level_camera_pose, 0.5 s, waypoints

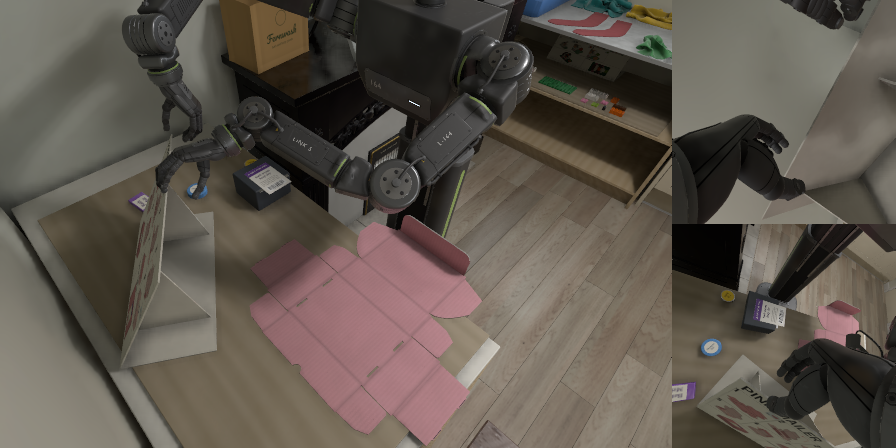R -339 515 753, -47 86 -17, 86 50 12, 27, tips 12 20 104, 18 59 105, 3 59 105, -11 59 103, -23 61 92. L -291 535 581, -33 77 -55, 87 48 15, 45, tips 13 -11 105, 18 -68 105, 4 -68 105, -11 -69 102, -24 -71 92. Base. Camera 824, 1 73 68, 100 -2 0
R415629438453586483586550512027t500500500i500500500m500500500r500500500l500500500 L427634395467577445587548515045t500500500i500500500m500500500r500500500l500500500 B500500500

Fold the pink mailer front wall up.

R426618435457590497588540474027 L450649417471591472596528492053t500504500i500497500m500497500r500496500l500497500
